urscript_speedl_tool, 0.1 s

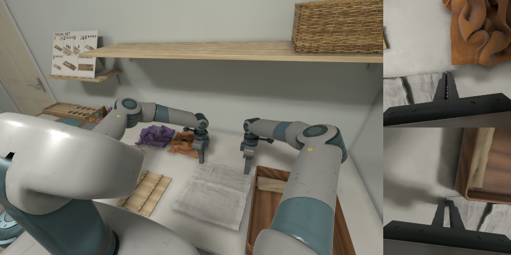R 240 718 664, -4 99 -11, -36 -12 -92, 14. L 10 717 751, 0 100 0, 37 0 93, 3. Base. Camera 1533, -4 54 84, 100 7 0

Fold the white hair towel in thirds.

speedl(in_tool([0.001, 0.010, 0.005, 0.00, 0.00, 0.00]), a=5) # right
rq_move(234) # right
speedl(in_tool([0.000, 0.000, 0.000, 0.00, 0.00, 0.00]), a=5) # left
rq_move(253) # left
set_base([0.000, 0.000, 0.00])
